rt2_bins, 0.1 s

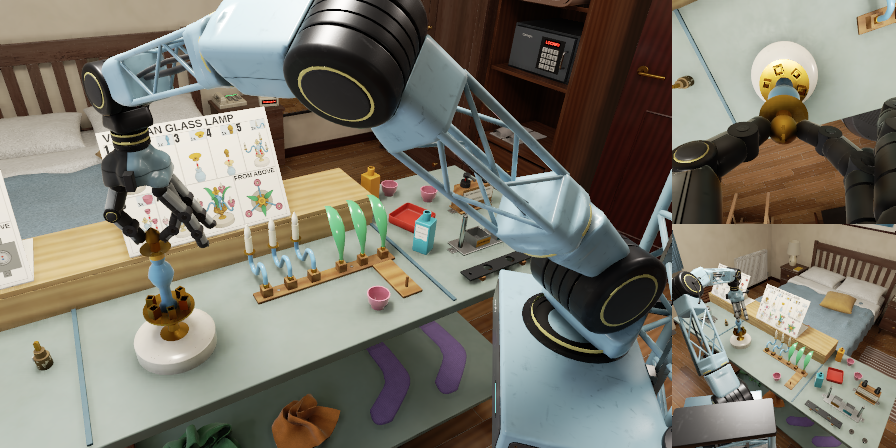R 813 11 1146, 1 0 -100, -92 -39 -1, 22, tips 0 -25 176, 30 103 174, 0 21 177, -30 95 177. Base. Camera 283 652 1651, 22 -81 -54, -96 -27 1

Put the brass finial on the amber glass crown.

0 128 128 128 128 128 128 242 128 125 129 128 126 129 128 133 130 128 128 128 128 128 128
